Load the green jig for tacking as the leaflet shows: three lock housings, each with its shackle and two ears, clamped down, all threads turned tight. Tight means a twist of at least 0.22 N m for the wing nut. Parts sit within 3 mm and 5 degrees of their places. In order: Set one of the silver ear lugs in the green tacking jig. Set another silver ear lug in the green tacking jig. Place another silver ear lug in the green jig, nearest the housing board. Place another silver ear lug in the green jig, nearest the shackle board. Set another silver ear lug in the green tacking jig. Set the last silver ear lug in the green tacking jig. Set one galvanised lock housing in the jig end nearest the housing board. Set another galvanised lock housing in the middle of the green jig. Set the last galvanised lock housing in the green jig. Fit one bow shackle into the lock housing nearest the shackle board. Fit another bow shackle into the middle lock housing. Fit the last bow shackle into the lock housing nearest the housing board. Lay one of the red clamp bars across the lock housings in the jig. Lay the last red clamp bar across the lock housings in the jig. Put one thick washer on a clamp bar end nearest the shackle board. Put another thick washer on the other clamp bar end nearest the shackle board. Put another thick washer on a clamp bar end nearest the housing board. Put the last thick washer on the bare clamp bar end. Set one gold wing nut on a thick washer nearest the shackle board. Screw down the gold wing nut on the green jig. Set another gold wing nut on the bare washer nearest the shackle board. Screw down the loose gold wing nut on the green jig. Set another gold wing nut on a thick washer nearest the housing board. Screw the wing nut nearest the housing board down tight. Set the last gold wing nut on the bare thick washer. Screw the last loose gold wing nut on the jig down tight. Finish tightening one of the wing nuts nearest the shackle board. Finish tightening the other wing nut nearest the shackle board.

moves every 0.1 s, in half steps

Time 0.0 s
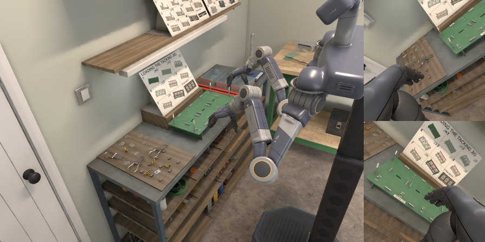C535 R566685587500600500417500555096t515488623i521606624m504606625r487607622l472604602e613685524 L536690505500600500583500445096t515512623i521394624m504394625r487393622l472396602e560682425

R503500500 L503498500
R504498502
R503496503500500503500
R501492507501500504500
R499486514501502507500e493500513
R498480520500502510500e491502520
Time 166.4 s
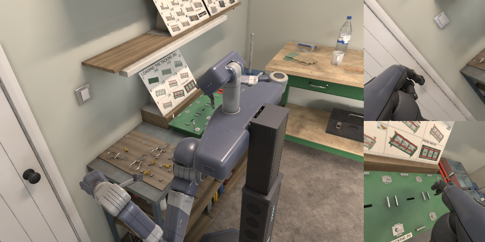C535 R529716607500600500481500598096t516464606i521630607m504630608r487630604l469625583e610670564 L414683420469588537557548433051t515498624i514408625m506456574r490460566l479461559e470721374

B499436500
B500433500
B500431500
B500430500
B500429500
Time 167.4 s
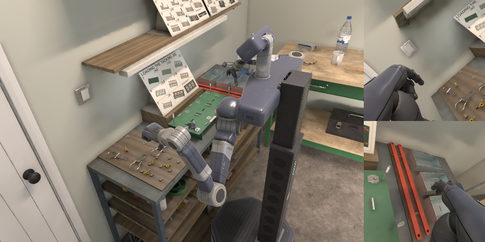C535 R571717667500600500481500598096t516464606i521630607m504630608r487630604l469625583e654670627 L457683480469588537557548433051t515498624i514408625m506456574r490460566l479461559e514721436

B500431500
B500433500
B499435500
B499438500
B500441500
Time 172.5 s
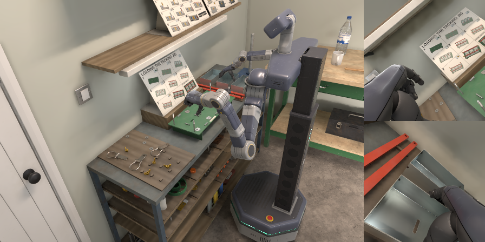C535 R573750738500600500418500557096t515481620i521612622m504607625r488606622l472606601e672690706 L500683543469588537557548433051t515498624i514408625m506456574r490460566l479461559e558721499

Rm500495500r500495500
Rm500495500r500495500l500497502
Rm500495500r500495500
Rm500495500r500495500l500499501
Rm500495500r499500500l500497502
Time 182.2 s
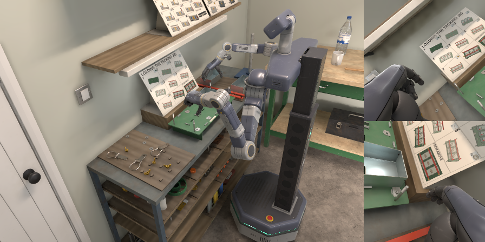C535 R542725701500600499403500474096t515482620i521612621m504612622r488612619l472610599e643683713 L500683543469588537557548433051t515498624i514408625m506456574r490460566l479461559e558721499

R506514579503550501500e520484501
R506514579500550500500
R507514580500550500500
R508516582500550500500
R507516588503550501500e498486501
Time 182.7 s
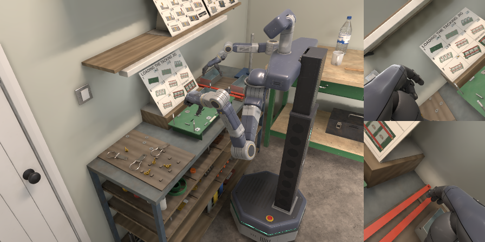C535 R543730726500600499403500526096t515482620i521612621m504612622r488612619l472610599e647681713 L500683543469588537557548433051t515498624i514408625m506456574r490460566l479461559e558721499

R508518592503550501500
R508518599503548501500
R508520599500542500500
R507520595500534500500e473506499
R506516579501522502500e471506501
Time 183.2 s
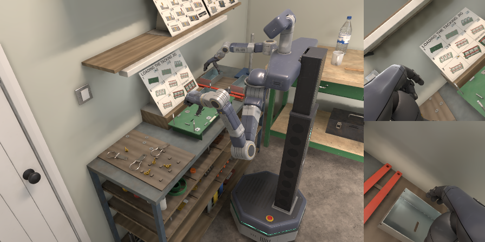C535 R545736752500600499420500560096t515482620i521612621m504612622r488612619l472610599e642681713 L500683543469588537557548433051t515498624i514408625m506456574r490460566l479461559e558721499

R506512557e480508499
R506506533
R504502512502500499500
R501500502
hold
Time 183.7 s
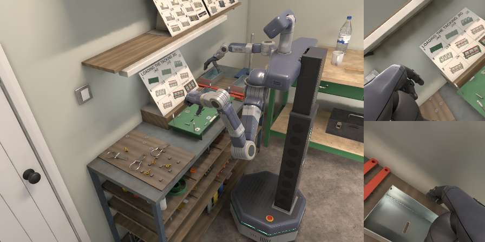C535 R545737758500600500422500562096t515482620i521612621m504612622r488612619l472610599e639682713 L500683543469588537557548433051t515498624i514408625m506456574r490460566l479461559e558721499

hold
hold
hold
R501498497
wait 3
R499514498
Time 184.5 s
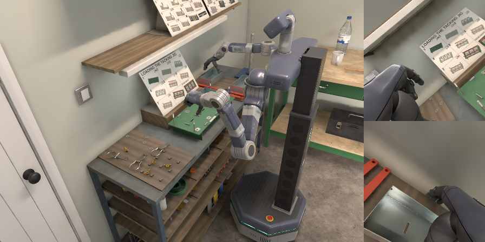C535 R545737758500600500421500562096t515482620i521612621m504612622r488612619l472610599e639682713 L500683543469588537557548433051t515498624i514408625m506456574r490460566l479461559e558721499

R499532498500498500500
R499548498
R502554499
R502544499
R502528499
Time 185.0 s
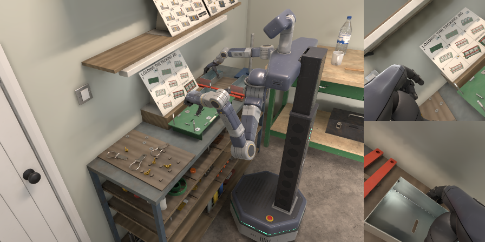C535 R545748758500600500421500561096t515482620i521612621m504612622r488612619l472610599e638688712 L500683543469588537557548433051t515498624i514408625m506456574r490460566l479461559e558721499

R502512499
R503504498
hold
hold
Rt500503502i500496502m500495502r500496502l500496503
Rt500504503i500495503m500494503r500495503
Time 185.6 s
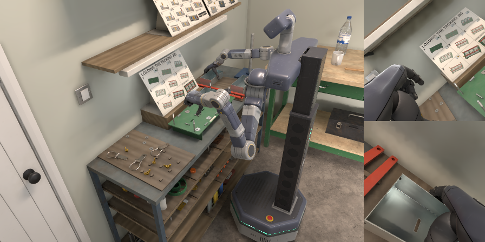C535 R545751758500600500421500561096t515482620i521611621m504611623r488612619l472609599e638689712 L500683543469588537557548433051t515498624i514408625m506456574r490460566l479461559e558721499

Rt500505502i500497502r500495503l500495503
Rt500500499i500500499m500495501r500495501l500495503
Rt500501500i500499500m500495500r500494500
Rm500495500l501500500
Rm500495500r500495500l500503498
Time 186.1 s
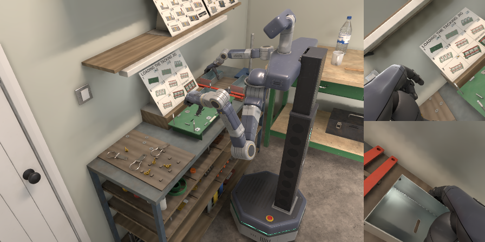C535 R545750758500600500421500561096t515483621i521611621m504602625r488602621l472603603e638689712 L500683543469588537557548433051t515498624i514408625m506456574r490460566l479461559e558721499

Rm500495500r500494500
Rt500508503i500495502m500498501r500498500l500501499
Rt500523505i500488504m500495501
Rt501537505i499482505m500491501
Rt501538504i499482504m500488500r500495501
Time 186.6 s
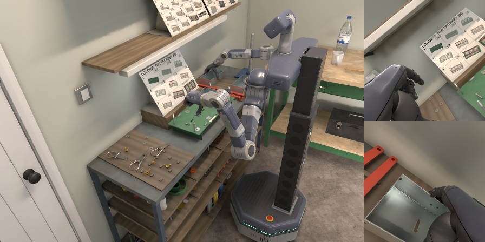C535 R545750758500600500421500561096t515489623i521608623m504602625r487602621l472605601e638689712 L500683543469588537557548433051t515498624i514408625m506456574r490460566l479461559e558721499

Rt500533502i499481504m500486500r500490502
R500492500t499530502i500480504m501484500e498490501
R500484500t498529502i500480505e501486502
R500474500r501489502e499486503
R504466499t495529502r501490502e502484503
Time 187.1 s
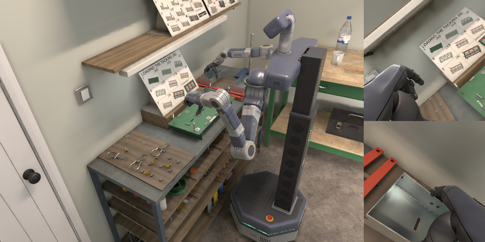C535 R544748758500600500421500561096t518491623i521610621m504604625r487604621l472606601e638687712 L500683543469588537557548433051t515498624i514408625m506456574r490460566l479461559e558721499

R503450498
R501440497
R501426497
R501418494t495529502i500478506e504462502
R502412482500496500500e507454503
